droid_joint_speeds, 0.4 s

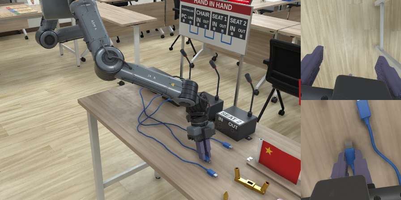R joints 3 45 1 61 -45 -52 118, 388 -659 19, 6 -34 -94, -99 -16 -1, 16. L joints -26 -8 12 127 63 -91 -77, 249 350 105, 18 0 -98, 0 -100 0, 94. Torso joints 541. Camera -133 -1447 740, 32 83 -46, 93 -36 0

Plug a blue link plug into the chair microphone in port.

[0.01, 0.00, -0.01, -0.01, 0.00, 0.00, 0.00, 1.00, 0.00, 0.00, 0.00, 0.00, 0.00, 0.00, 0.00, 0.00, 0.000]
